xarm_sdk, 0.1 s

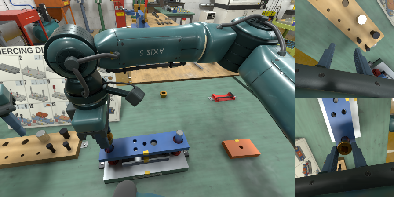R 317 64 147, 1 0 -100, -100 -1 -1, 31. L 347 298 150, 1 1 -100, 49 -87 0, 44. Base. Head -8 40. Camera 114 -12 427, 76 -11 -64, -14 -99 0
right.set_servo_cartesian([317.0, 64.3, 146.6, -179.4, -0.3, -89.2])
right.set_gripper_position(238)
left.set_servo_cartesian([347.0, 297.5, 150.4, -179.8, -0.5, 29.4])
left.set_gripper_position(339)
base.move(0.0, 0.0, 0.0)
head.move(-8.0, 40.0)

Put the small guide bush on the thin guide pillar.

right.set_servo_cartesian([317.1, 64.4, 141.6, -179.4, -0.2, -89.2])
right.set_gripper_position(4)
left.set_servo_cartesian([346.9, 297.4, 150.4, -179.8, -0.6, 29.4])
base.move(-0.2, -0.1, 0.0)
head.move(-7.9, 40.1)
